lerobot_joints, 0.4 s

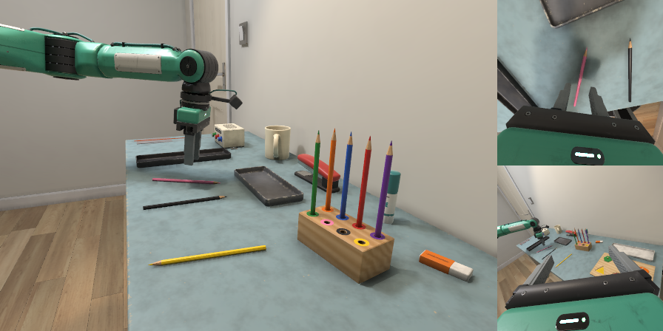R joints 17 37 42 114 -86 91 -25, 507 -474 1104, 73 65 -22, 65 -76 -7, 110. L joints 80 32 -85 75 83 -94 -166, 681 224 846, -11 6 -99, -48 -88 0, 37. Torso joints 575. Camera 552 -484 1050, 34 89 -30, 93 -36 0
{"right_j1.pos": 17.1, "right_j2.pos": 37.3, "right_j3.pos": 41.8, "right_j4.pos": 113.7, "right_j5.pos": -86.0, "right_j6.pos": 90.8, "right_j7.pos": -24.7, "right_grip.pos": 100, "left_j1.pos": 79.9, "left_j2.pos": 32.4, "left_j3.pos": -85.0, "left_j4.pos": 75.2, "left_j5.pos": 83.4, "left_j6.pos": -93.9, "left_j7.pos": -166.0, "left_grip.pos": 33, "t1.pos": 575.1}

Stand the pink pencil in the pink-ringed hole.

{"right_j1.pos": 17.1, "right_j2.pos": 37.3, "right_j3.pos": 41.8, "right_j4.pos": 113.7, "right_j5.pos": -86.0, "right_j6.pos": 90.8, "right_j7.pos": -24.8, "right_grip.pos": 100, "left_j1.pos": 76.4, "left_j2.pos": 33.9, "left_j3.pos": -85.8, "left_j4.pos": 77.2, "left_j5.pos": 81.3, "left_j6.pos": -90.9, "left_j7.pos": -165.8, "left_grip.pos": 24, "t1.pos": 575.1}
